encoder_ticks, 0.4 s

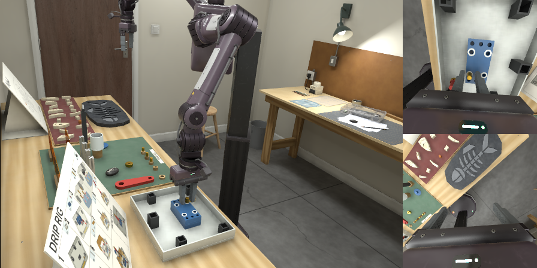R joints 134 30 -128 97 -73 35 149, 504 -182 393, 0 0 -100, 0 -100 0, 110. L joints 64 119 -129 96 -27 7 12, 44 605 59, 0 0 -100, 81 58 0, 24. Torso joints 893. Base. Camera -58 1468 655, 8 -92 -39, -99 -12 8
3575,2395,588,3155,1219,2448,3747,110,2775,3405,583,3138,1736,2133,2180,24,893,0,0,2048

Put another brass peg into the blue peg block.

3577,2395,588,3154,1218,2449,3746,110,2761,3445,642,3220,1688,2089,2194,24,892,0,0,2048
